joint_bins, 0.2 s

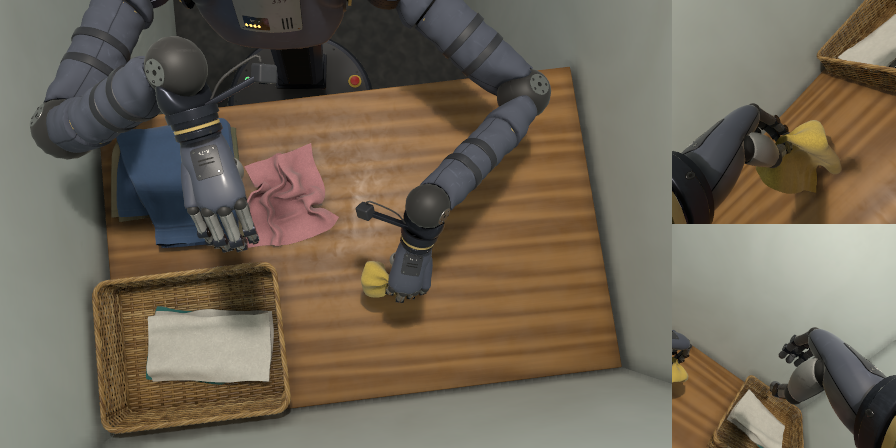R joints 99 16 -50 105 46 -99 53, 537 6 482, 47 14 -87, 83 25 50, 40, tips 15 19 124, 21 74 126, 4 74 126, -12 75 122, -27 76 109. L joints 71 54 -60 103 56 -72 37, 616 254 186, 11 -1 -99, -98 14 -11, 1, tips 17 -46 122, 22 -62 126, 4 -61 126, -12 -55 122, -28 -56 109. Torso joints 641. Base. Camera 604 134 1169, -10 0 -100, -2 100 0

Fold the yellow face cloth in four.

128 128 128 128 128 128 128 106 128 128 128 128 128 128 128 128 128 128 128 128 128 128 128 121 138 129 142 126 130 135 0 128 128 128 128 128 128 128 128 128 128 128 128 128 128 128 128 128 128 128
